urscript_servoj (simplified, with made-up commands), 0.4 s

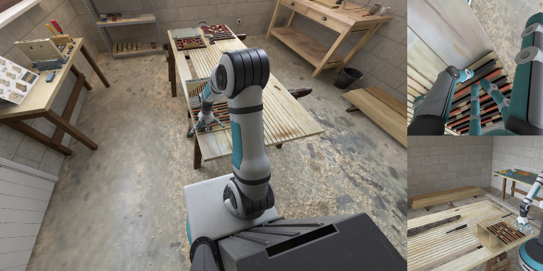R joints -1 31 112 0 37 0, 553 8 802, 0 0 -100, 100 0 0, 21, tips 0 -18 147, 113 -37 129, 10 15 147, -11 15 146, -113 -37 129. Torso joints 604. Base. Head -15 56. Camera 11 169 1538, 54 -14 -83, -26 -97 0
servoj([-0.0133, 0.5456, 1.9474, 0.0049, 0.6489, 0.0080])
rq_move(222)
set_thumb([0.000, -0.018, 0.147])
set_index([0.113, -0.037, 0.129])
set_middle([0.010, 0.015, 0.147])
set_ring([-0.011, 0.015, 0.146])
set_little([-0.113, -0.037, 0.129])
set_torso([0.604])
set_base([0.000, 0.000, 0.0000])
set_head([-0.2595, 0.9779])

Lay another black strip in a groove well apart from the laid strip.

servoj([-0.0224, 0.5921, 1.9448, 0.0057, 0.6054, 0.0153])
rq_move(221)
set_thumb([0.000, -0.018, 0.146])
set_index([0.112, -0.036, 0.130])
set_little([-0.113, -0.037, 0.130])
set_base([0.000, 0.000, 0.0002])
set_head([-0.2567, 0.9776])
